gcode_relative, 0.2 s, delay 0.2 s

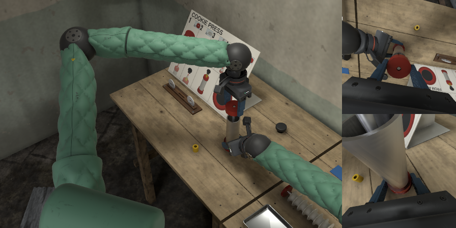R 685 357 27, 15 75 -64, 98 -19 0, 60. L 686 364 199, 0 0 -100, 2 100 0, 58. Base. Camera 34 -368 1117, 35 63 -69, 84 -54 -7

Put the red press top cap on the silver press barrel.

T1 G91 G1 X0.0 Y0.0 Z0.0 A0.0 B0.0 C0.0 S50.4
T2 G91 G1 X0.5 Y-0.1 Z-11.4 A0.0 B0.0 C0.0 S48.2
